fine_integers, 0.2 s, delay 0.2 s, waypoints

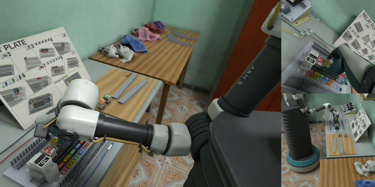R 503 -252 868, 0 0 -100, 91 -42 0, 14, tips 15 25 124, 15 64 125, 7 45 63, -10 43 56, -22 41 51. Base. Camera 302 112 1322, -9 -81 -57, -99 3 11
50265,-25192,86806,-26459,-16891,-78,1383,1516,2542,12416,1513,6357,12515,660,4493,6291,-1044,4277,5599,-2170,4146,5095,0,0,0

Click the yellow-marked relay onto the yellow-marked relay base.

50094,-25283,86821,-26477,-16852,-122,0,1603,4022,12078,1726,4884,12030,658,4498,6286,-1067,4311,5576,-2126,4142,5092,-4,-11,0
